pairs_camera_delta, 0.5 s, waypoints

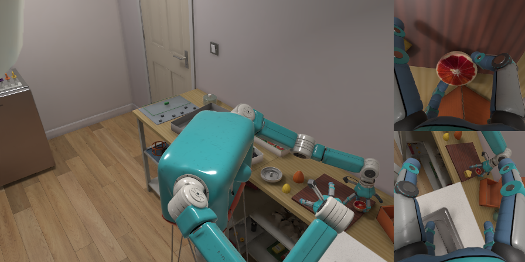R 401 238 1019, 28 14 95, 93 21 -30, 126, tips 0 -73 123, 72 0 123, 0 72 123, -72 0 123. L 757 340 1513, 8 84 54, -6 -53 84, 50, tips 0 30 124, 87 0 115, 0 -33 123, -90 0 113. Base. Camera 1172, -3 -84 -54

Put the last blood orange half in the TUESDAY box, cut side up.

R: position x=-1 y=+0 z=+1 rotation rx=+0.0 ry=+0.0 rz=-0.1 | L: position x=-12 y=-69 z=-21 rotation rx=-0.1 ry=+0.1 rz=-0.2 grip=-15 thumb thumb_x=+0 thumb_y=-5 thumb_z=-1 index index_x=+3 index_y=+0 index_z=-1 middle middle_x=+0 middle_y=+7 middle_z=-2 ring ring_x=+3 ring_y=+0 ring_z=+3 | base forward=+1 left=+0 turn_left=+0.1
